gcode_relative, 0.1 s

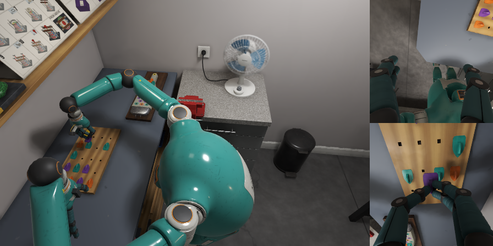R 553 -277 112, 0 -11 -99, 99 -16 1, 1, tips 0 -9 145, 12 10 146, -12 8 146. L 400 189 283, 0 0 -100, 0 -100 0, 126, tips 0 75 145, 12 -74 147, -12 -74 147. Base. Camera 53 495 1002, 0 -69 -73, -100 2 -2

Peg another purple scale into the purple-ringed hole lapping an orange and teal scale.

T1 G91 G1 X-12.2 Y-20.3 Z1.2 A0.0 B0.0 C0.0 S0.0
